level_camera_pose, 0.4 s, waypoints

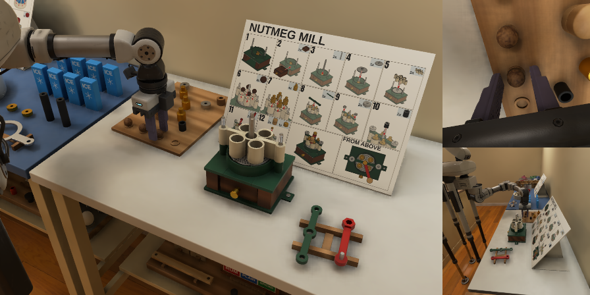R -164 616 895, 0 100 0, 48 0 88, 35. Base. Camera 645, -1 60 80, 100 1 0
R459654474500600500548500588035 B500500500

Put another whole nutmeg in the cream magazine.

R459654474500600500548500588000
